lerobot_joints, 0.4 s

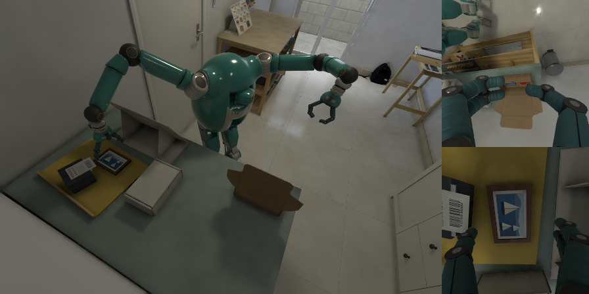R joints 64 143 -114 90 -52 55 7, -10 -727 960, -7 -4 -100, -44 90 0, 126, tips 0 -74 146, 12 73 146, -12 73 147. L joints 99 66 -64 85 -61 87 57, 509 161 1138, 1 -42 -91, 98 19 -7, 30, tips 0 24 129, 12 -23 131, -12 -23 131. Torso joints 478. Base. Camera 838 -715 1794, -50 43 -75, 58 81 7
{"right_j1.pos": 63.6, "right_j2.pos": 143.0, "right_j3.pos": -113.6, "right_j4.pos": 90.2, "right_j5.pos": -52.0, "right_j6.pos": 55.2, "right_j7.pos": 6.7, "right_grip.pos": 100, "right_thumb_x.pos": 0.0, "right_thumb_y.pos": -74.3, "right_thumb_z.pos": 145.7, "right_index_x.pos": 11.5, "right_index_y.pos": 73.2, "right_index_z.pos": 146.2, "right_middle_x.pos": -11.5, "right_middle_y.pos": 73.5, "right_middle_z.pos": 146.8, "left_j1.pos": 99.0, "left_j2.pos": 65.6, "left_j3.pos": -63.7, "left_j4.pos": 84.7, "left_j5.pos": -61.5, "left_j6.pos": 86.8, "left_j7.pos": 57.0, "left_grip.pos": 24, "left_thumb_x.pos": 0.0, "left_thumb_y.pos": 23.6, "left_thumb_z.pos": 129.1, "left_index_x.pos": 11.5, "left_index_y.pos": -23.4, "left_index_z.pos": 130.9, "left_middle_x.pos": -11.5, "left_middle_y.pos": -23.2, "left_middle_z.pos": 131.0, "t1.pos": 478.2, "forward.pos": 0.0, "left.pos": 0.0, "turn_left.pos": 0.0}

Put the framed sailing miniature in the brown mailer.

{"right_j1.pos": 68.5, "right_j2.pos": 135.0, "right_j3.pos": -125.8, "right_j4.pos": 87.3, "right_j5.pos": -49.2, "right_j6.pos": 45.5, "right_j7.pos": 5.8, "right_grip.pos": 100, "right_thumb_x.pos": 0.0, "right_thumb_y.pos": -74.3, "right_thumb_z.pos": 145.7, "right_index_x.pos": 11.5, "right_index_y.pos": 73.2, "right_index_z.pos": 146.2, "right_middle_x.pos": -11.5, "right_middle_y.pos": 72.9, "right_middle_z.pos": 146.2, "left_j1.pos": 99.0, "left_j2.pos": 65.7, "left_j3.pos": -63.6, "left_j4.pos": 84.8, "left_j5.pos": -61.5, "left_j6.pos": 86.8, "left_j7.pos": 57.1, "left_grip.pos": 24, "left_thumb_x.pos": 0.0, "left_thumb_y.pos": 23.6, "left_thumb_z.pos": 129.1, "left_index_x.pos": 11.5, "left_index_y.pos": -23.5, "left_index_z.pos": 130.7, "left_middle_x.pos": -11.5, "left_middle_y.pos": -23.4, "left_middle_z.pos": 131.1, "t1.pos": 478.0, "forward.pos": 0.0, "left.pos": 0.0, "turn_left.pos": 0.0}
